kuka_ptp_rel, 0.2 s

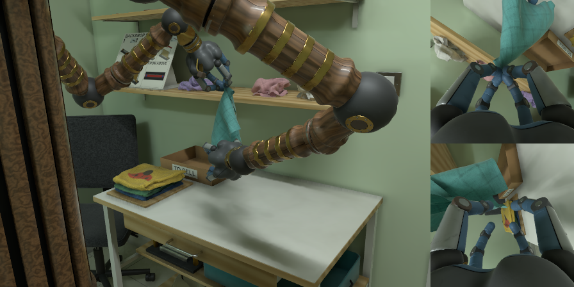R joints 56 61 -134 108 -61 -23 -21, 608 16 204, 59 75 -30, -69 27 -67, 59, tips 0 -39 179, 39 0 179, 0 39 179, -39 0 179. L joints 36 48 -75 130 22 -102 47, 674 36 458, 66 -13 -74, -71 21 -67, 3, tips 0 14 175, 11 -1 172, 0 -9 172, -8 3 172. Torso joints 522. Base. Camera -357 -725 617, 76 59 -28, 61 -79 -4

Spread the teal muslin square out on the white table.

R: GRIP(58.7)
L: GRIP(0.0)
